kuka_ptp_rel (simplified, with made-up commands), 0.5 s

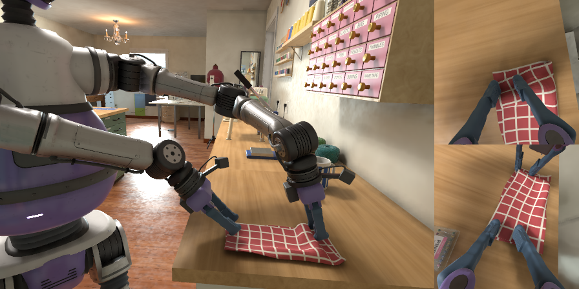R joints 78 -23 -111 57 -129 35 -125, 492 297 887, 44 56 -70, 79 -62 -1, 26. L joints 72 46 -82 70 -120 75 -106, 625 433 887, 23 26 -94, 73 -68 -1, 26. Torso joints 276. Camera 839 -62 1196, -73 64 -25, 66 75 3

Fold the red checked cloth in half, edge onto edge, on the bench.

R: PTP_REL {A1 -0.68, A2 -0.12, A3 -0.47, A4 -0.57, A5 -0.47, A6 -0.50, A7 0.19}
L: PTP_REL {A1 -0.62, A2 -0.36, A3 -0.19, A4 -0.68, A5 -0.21, A6 -0.84, A7 0.04}
